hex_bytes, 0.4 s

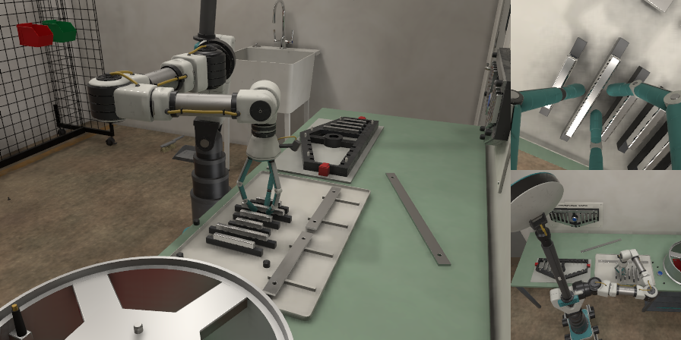R 19 575 1047, 0 100 0, -41 0 -91, 31, tips 0 -22 199, 19 11 199, -19 11 199. Base. Camera 611, 0 41 91, 100 0 0

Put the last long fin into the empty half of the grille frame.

8077FC80B800800800FFF8008577FE7C67DC7FE8407DB7FE800800800
